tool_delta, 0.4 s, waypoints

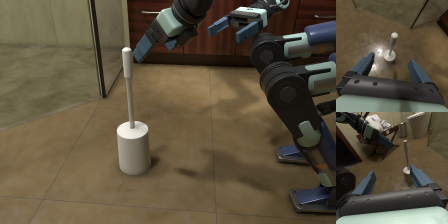R 160 254 829, -75 24 -61, -61 9 79, 94. L -29 243 673, -51 74 44, 66 1 75, 94. Camera 652, 0 52 85, 100 0 0

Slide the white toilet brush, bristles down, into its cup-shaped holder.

done
